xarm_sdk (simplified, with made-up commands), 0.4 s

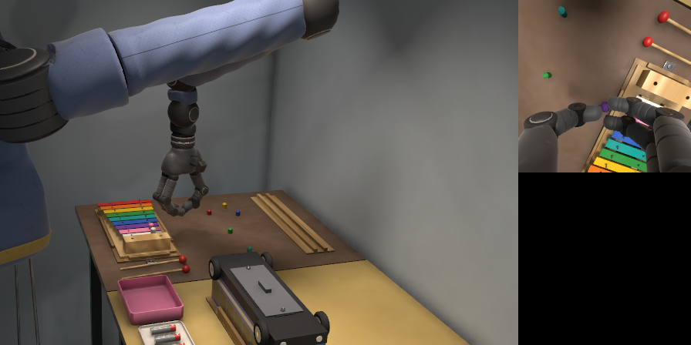R 617 -55 75, 0 -1 -100, -99 15 0, 3, tips 0 -14 158, 15 13 160, -15 9 159. Base. Camera -524 -1239 719, 74 60 -31, 65 -76 6
arm.set_servo_cartesian([616.8, -55.3, 75.2, -180.0, -0.4, -98.5])
arm.set_gripper_position(17)
arm.move_thumb(0.0, -14.3, 158.3)
arm.move_index(15.2, 13.5, 160.4)
arm.move_middle(-15.2, 9.1, 159.2)
base.move(0.0, 0.0, 0.0)

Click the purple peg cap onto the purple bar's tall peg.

arm.set_servo_cartesian([572.1, 13.3, 70.7, -180.2, -0.1, -98.4])
arm.set_gripper_position(2)
arm.move_thumb(0.0, -11.9, 157.2)
arm.move_index(15.2, 9.5, 158.5)
arm.move_middle(-15.2, 8.9, 159.1)
